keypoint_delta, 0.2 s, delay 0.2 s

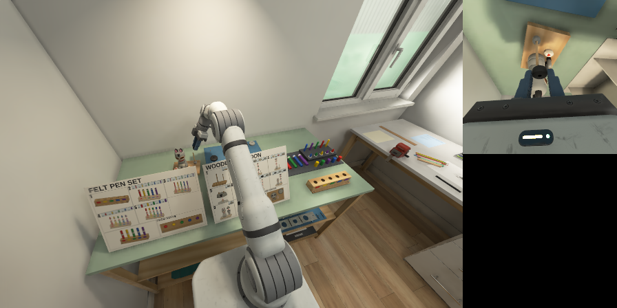R -216 593 707, -41 89 -21, 46 0 -89, 26. Base. Camera 755, 0 68 73, 100 0 0

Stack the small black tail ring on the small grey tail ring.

R480515499506500486500500502
